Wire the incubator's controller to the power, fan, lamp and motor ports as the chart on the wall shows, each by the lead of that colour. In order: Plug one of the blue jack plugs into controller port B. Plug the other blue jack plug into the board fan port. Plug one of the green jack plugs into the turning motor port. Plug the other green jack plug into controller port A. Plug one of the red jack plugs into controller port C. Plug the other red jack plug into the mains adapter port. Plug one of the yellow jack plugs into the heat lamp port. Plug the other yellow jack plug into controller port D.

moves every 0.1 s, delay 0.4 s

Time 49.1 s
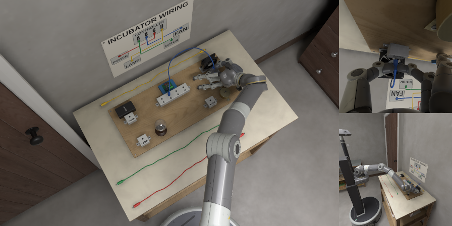C569 R554847441443557560430505429005t500485656i530608670m500513659r470607671e548768321

R501510500i500495502
R501510500
R500510500
R499510500
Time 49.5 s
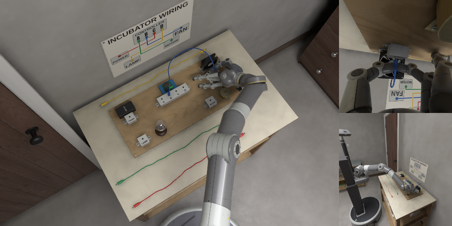C569 R554847441443557560430505429005t500485656i530599674m500513659r470608670e548768322

R500510501
R501510502
hold
R500510501
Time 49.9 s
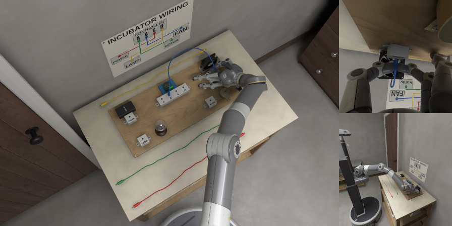C569 R554847441443557560430505429005t500485656i530597675m500513659r470608670e548768322

hold
hold
R500510500
R501510500
R502510500
